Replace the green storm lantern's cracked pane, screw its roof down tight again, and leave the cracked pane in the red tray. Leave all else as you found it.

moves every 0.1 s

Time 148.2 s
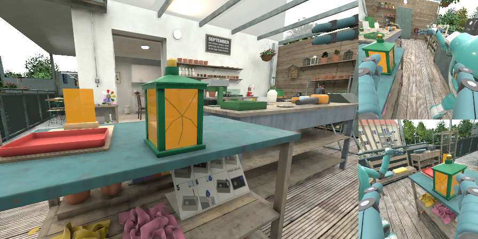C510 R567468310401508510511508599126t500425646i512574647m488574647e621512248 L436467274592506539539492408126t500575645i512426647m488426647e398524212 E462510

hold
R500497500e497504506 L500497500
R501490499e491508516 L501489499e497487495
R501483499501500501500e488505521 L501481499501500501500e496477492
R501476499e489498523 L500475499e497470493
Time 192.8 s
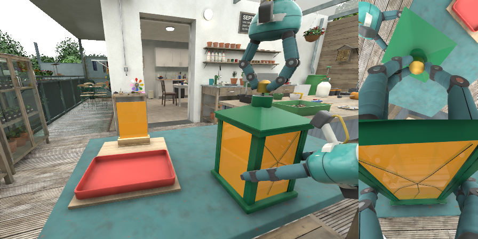C516 R550547320473559576594500534126t500422643i512573646m488570647e570543207 L544502335500600500426500567018t500518645i512483646m488481646e477460307 E529516

L500500500500443499500t500487495i500510496
L500499500500447499500t500486494i500511496m500510496
L500499500500467500500
hold
L500500500m500511497
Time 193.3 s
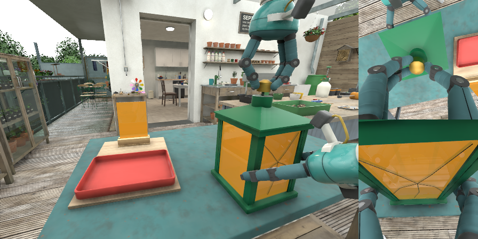C516 R550547320473558576594500534126t500422643i512573646m488570647e570543207 L544501335500600500400500501018t500517645i512483646m488482646e478460307 E529516

Lt500485494i500512496
Rt500507503i500495502m500494502 L500499500m500512496
R500500500499500501500t500502501i500498501m500498501 L500490500
Rt500499500i500501500m500501500 L499481501
Rt500498500i500502500m500502500 L493477503500502500500t500487494i500511496m500511496
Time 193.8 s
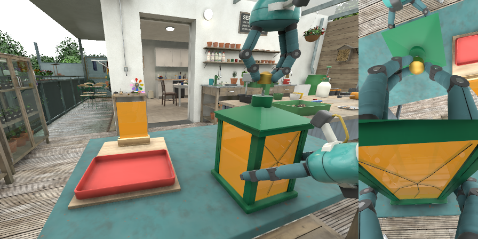C516 R550547319472559576594501533126t500420642i512575645m488572647e570543207 L544496335500600500400500502018t500517645i512483646m488482646e478458306 E529516

R501500498t500497499i500503500m500503500 L485479508500505500500
R504498489t500497498i500503499m500504499 L470489516500509500500e471489513
R507495480t500492494i500510494m500511494e503505484 L458501522500513500500e457493518
R508488476499500499500t500494496m500511494e506503485 L452507525500515500500t500484493i500513495m500513495e454501518
R509479475497500498500t500497498m500508495e512497492 L452510525499516500500t500483493i500514495e457506514
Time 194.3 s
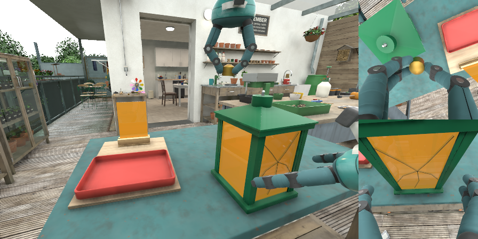C516 R553543311473560575594501533126t500412638i512584640m488583642e572544202 L524494346500600500403500524018t500517645i512483646m488482646e462454313 E529516

R507470481494500498500i500502498e516490508 L455518523499517501500t500488496i500510497m500509497
R504461491492500497500t500501501e517481526 L460525521499518501500
R500455500490500496500e517471542 L466535518499519500500
R497450506488500496500 L473543515500518500500i500509496
R495450511487500496500e523447553 L481549510500517501500
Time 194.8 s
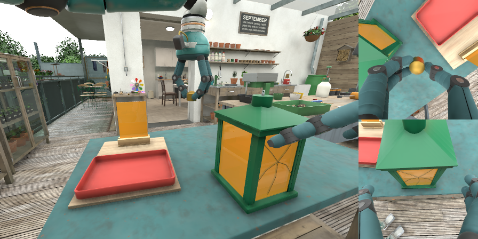C516 R554522307477572565594501533126t500413639i512585639m488585640e581532217 L506509355500600500415500552018t500518645i512483646m488482646e443463318 E529516

R494452516487500495500e527434549 L487551507500517500500t500489496i500508497m500508497
R492457523487500495500e521426545 L491552505500516500500
R490460530486499495500e510421543 L492553504500515500500i500509497
R488468536486499496500e495425540 L494551503500513500500t500486494i500511496m500510496
R486474541488500496500e477436539 L495550502500510500500t500484494i500512496m500512496
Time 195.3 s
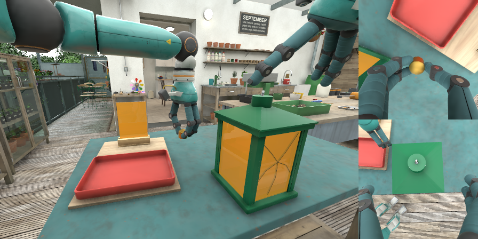C516 R549499323485590541594501534126t500413639i512585639m488585640e588492242 L500541358499600500435500576018t500518645i512483646m488482646e438477318 E529516

R486482541490501496500 L497544501500506500500t500482492i500514495m500514495
R487489535492500496500 L498536501500503500500t500482492
R492495520 L499520500
R498499506 L500506500t500488496i500510497m500510497
L501499500
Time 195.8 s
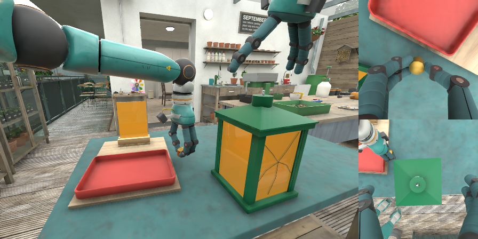C516 R545495335489594532594500534126t500413639i512585639m488585640e574474254 L499554358499600500438500579018t500517645i512483646m488482646e439484317 E529516

R500500500500500500500
Lt500488496i500509497m500509497
Lt500489496
R500501500t500507504i500498502m500495503 L500500500t500490496i500508497m500508497
R500506499t500515507i500490507m500487507 L500504500
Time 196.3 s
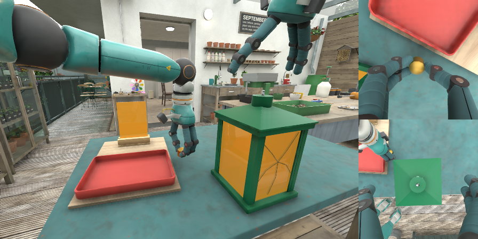C516 R545495335489594532594500534126t500417641i512584640m488583642e574474254 L499554358499600500438500579018t500518645i512483646m488481646e439484317 E529516

R499512498t500514506m500487506 L500508500m500507498
R499515498499500500500t500509503i500488505m500488504 L500510500
R499514498t500504501i500487502m500490501 L500509500
R498512498499500500500t500502500i500489501m500487500 L500509499
R499512498t500503500i500488500m500488500 L500509499
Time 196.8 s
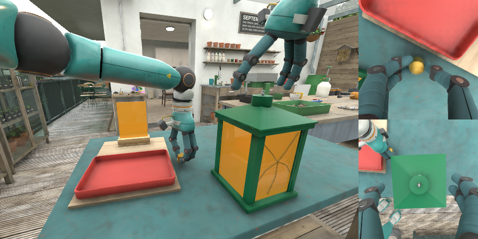C516 R544503333489595530594500534117t500430646i512565647m488562647e575479253 L499559358499600500438500579018t500518645i512483646m488481646e440487317 E529516

R500511499t500506500i500488500m500488500 L500507500
R500510500t500510500i500488500m500488500 L500506501
R500509500t500510500i500488500m500488500 L500505500m500508497
R500509500t500509500i500488500m500488500 L500504500
R500509500t500508500i500488500m500488500 L500502500
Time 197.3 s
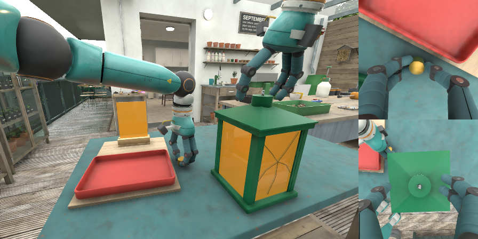C516 R544508333489595530594500534085t500443646i512546647m488544647e576482252 L499562358499600500438500579018t500518645i512483646m488481646e440488317 E529516

R500508500t500509500i500489500m500495500
Rt500510500i500495500m500495500
Rt500510500i500496500
Rt500510500
Rt500499500i500499500m500499500
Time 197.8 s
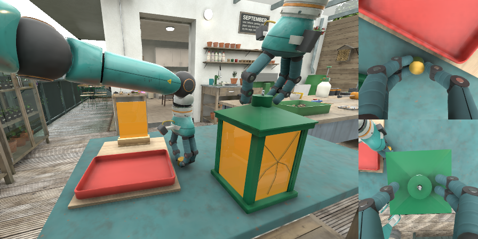C516 R544510333489595530594500534063t500457646i512538647m488538647e576484252 L499562358499600500438500579018t500518645i512483646m488481646e440488316 E529516

Rt500505499i500493499m500493499
Ri500499500m500499500
Rm500501500
Rt500503500i500496500m500496500 Lt500492497i500507498m500507498
Rt500510500i500488500m500488500 Lt500497499i500502499m500502499
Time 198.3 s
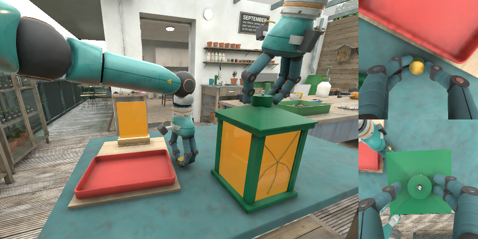C516 R544510333489595530594500534055t500462645i512534646m488533646e576484252 L499562358499600500438500579019t500518645i512483646m488481646e440488316 E529516

R500501500t500512500i500488500 Lt500501500i500499500m500499500
Rt500512500i500488500m500488500 Lt500502500i500498500m500498500
Rt500512500i500495500m500501500 Lt500503500i500497500m500497500
Rt500500501i500499500m500499500 Lt500504500i500496500m500496500
Rt500508498i500493498m500491498 Lt500505500i500495500m500495500
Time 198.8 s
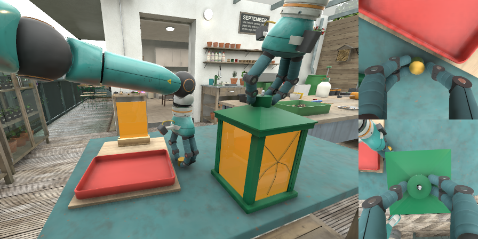C516 R544510333489595530594500534035t500473646i512525647m488527647e576484252 L499562358499600500438500579026t500522645i512479646m488478646e440488317 E529516

Rt500517494i500485495m500482495 L500500500500501500500t500504500m500498500
R500500500t500517493i500485495m500484495
R500494500t500519493i500484495m500483495
R500487500 L500497500t500501500i500499500m500500501
R499479500t500519493m500482495 L500485500
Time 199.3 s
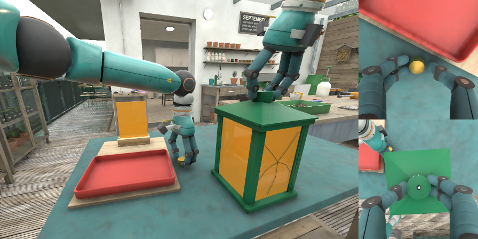C516 R544506333489595530594500533032t500474645i512522646m488524647e576482252 L499561358499600500439500579033t500526646i512475646m488475647e440488317 E529516

R499475500t500518494i500485496m500483495e496487504 L501472498500500499500
R500470499t500521492i500484495m500481494e494483504 L503464489501501497500
R500466499t500520493i500485495m500483494e495478504 L506463477502503495500
R500462499t500521493i500484495m500482494e495474504 L510462467503504492500
R504466498t500523491i500482494m500480493e497476502 L512467460503505491500
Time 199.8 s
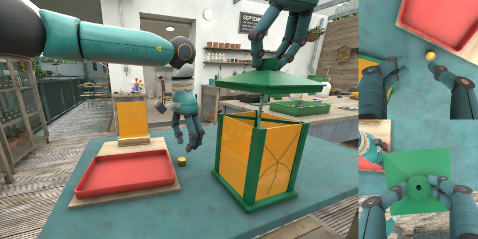C516 R544489333489595530594500534031t500474645i512522646m488524647e574472254 L503542347509600504443502582034t500526646i512475646m488475647e431480318 E529516

R519473494t500526490i500480493m500478492e512478495 L513466460504506490500
R535483489e528483486 L515465460504506489500
R547495484e535493480 L520467461504506489500
R551499483 L526466465504506489500
R552503482 L532467471505506489500
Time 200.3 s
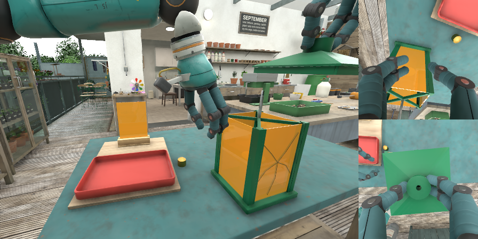C516 R563483327489595531594500533031t500475645i512522646m488524647e587465246 L513524328528596510452504588034t500526646i512475646m488475647e423473317 E529516

R552505483 L537472476505506490500
R553503483499500500500e528498476 L543473484506506490500
R552502482e526496476 L547476491506506490500
R552503482e522499478 L550479495506505490500
R550503483e517500480 L549482497506504490500
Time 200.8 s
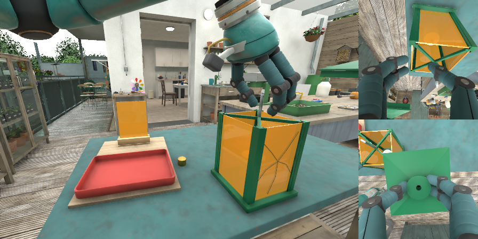C516 R595485316488595530594501534031t500475645i512522646m488524647e601465234 L540509320548586517463502593034t500526646i512475646m488475647e438471319 E529516

R546502485 L540494499505504492500
R538502487 L528505499504503495500
R521501493 L514508500
R506499498 L504503500
L500500500500500499500
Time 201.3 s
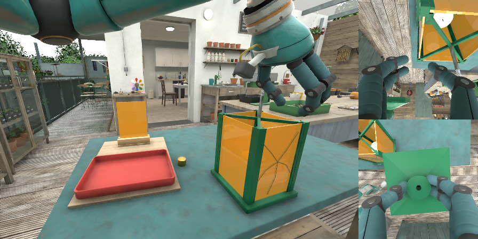C516 R608486312488595530594501534031t500475645i512522646m488524647e605465228 L551509320554582519466500594034t500526646i512475646m488475647e447474318 E529516

hold
R500500500 L500502500t500496500i500504500m500505500
L501511502t500495500m500506500
L501520504500501500500t500495500i500505500m500506500
L501522504500501499500t500495500i500505500m500506500
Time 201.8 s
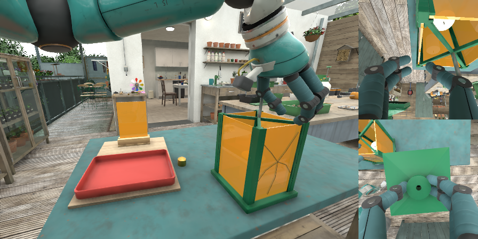C516 R608486312488595530594501534031t500475645i512522646m488524647e606465228 L551514321554582519467500594025t500522645i512479646m488480647e447477318 E529516

L501521502t500495500i500504500m500506500e498509499
L501520500t500495500i500505500m500506500
L500517500t500495500i500505500m500506499
L499511500t500495500i500505500m500506499
Lt500495500i500505500m500506500
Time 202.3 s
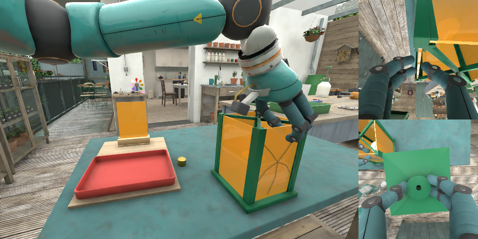C516 R608486312488595530594501534031t500475645i512522646m488524647e605465228 L552524321555581519467500594008t500513645i512486646m488490646e446481317 E529516

L500499500t500495500i500505500
Lt500495500i500505500m500505500
Lt500495500i500505500m500501500
Lt500500499i500505500
Lt500498499i500501500m500503499
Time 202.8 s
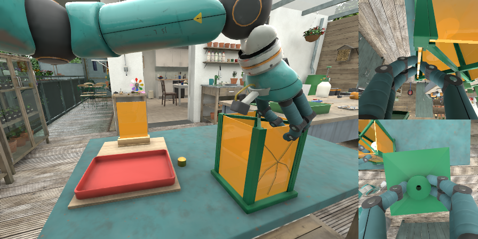C516 R608486312488595530594501534031t500475645i512522646m488524647e605465228 L552524322555581519467500594001t500509646i512492647m488492647e446481317 E529516

Lt500492497i500504498m500508497
Lt500485494i500509496m500512495
Lt500482491i500512494m500515493
L500498500
L500493500i500513494m500515493
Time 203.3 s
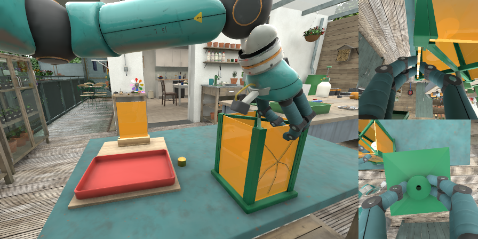C516 R608486312488595530594501534031t500475645i512522646m488524647e605465228 L552523321555581519467500594000t500508645i512493646m488493647e446481317 E529516

L500486500
L499479500
L499474500
L500470500
L500466500
